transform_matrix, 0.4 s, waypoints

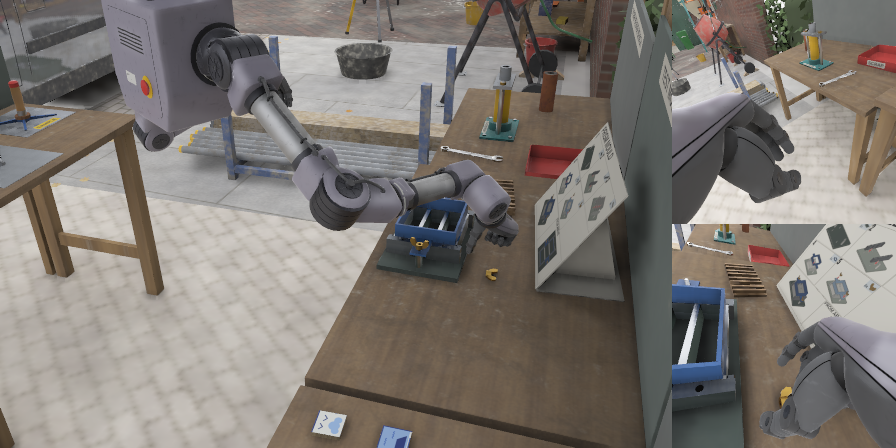R 460 -522 94, -4 34 -94, 100 0 -4, 37, tips 15 11 124, 24 82 125, 5 43 74, -11 40 66, -27 38 59. L 470 301 212, 17 -34 -93, -95 -32 -5, 20, tips 16 -30 124, 22 -65 125, 5 -64 126, -12 -65 122, -32 -65 109. Base. Camera -572 -1334 890, 52 69 -50, 79 -61 -3
right matrix: 0.011 0.999 -0.038 0.460 0.939 0.003 0.343 -0.522 0.343 -0.039 -0.938 0.094; gripper: 0.037; thumb: 0.015 0.011 0.124; index: 0.024 0.082 0.125; middle: 0.005 0.043 0.074; ring: -0.011 0.040 0.066; little: -0.027 0.038 0.059
left matrix: 0.278 -0.946 0.168 0.470 -0.885 -0.320 -0.339 0.301 0.374 -0.055 -0.926 0.212; gripper: 0.020; thumb: 0.016 -0.030 0.124; index: 0.022 -0.065 0.125; middle: 0.005 -0.064 0.126; ring: -0.012 -0.065 0.122; little: -0.032 -0.065 0.109
base: 0.000 0.000 0.000

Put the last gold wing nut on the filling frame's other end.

right matrix: -0.275 0.957 -0.092 0.480 0.928 0.289 0.235 -0.544 0.251 -0.020 -0.968 0.084; gripper: 0.036; ring: -0.011 0.040 0.065; little: -0.027 0.037 0.059
left matrix: 0.277 -0.946 0.168 0.471 -0.885 -0.319 -0.340 0.301 0.375 -0.054 -0.925 0.212; thumb: 0.015 -0.029 0.125; middle: 0.005 -0.065 0.126; ring: -0.013 -0.065 0.122
